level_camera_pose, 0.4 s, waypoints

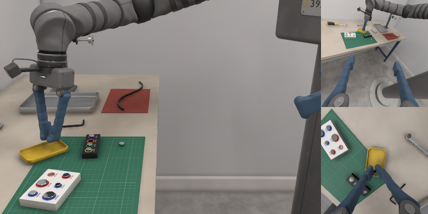R -257 367 749, -9 98 -15, -85 0 53, 6. L 252 186 544, -67 51 54, 59 -9 81, 124. Camera 409, 0 37 93, 100 0 0
R436592437491598485415500553006 L563547386433551554559491581124

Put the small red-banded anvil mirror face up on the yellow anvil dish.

R436594437490598485416500555004
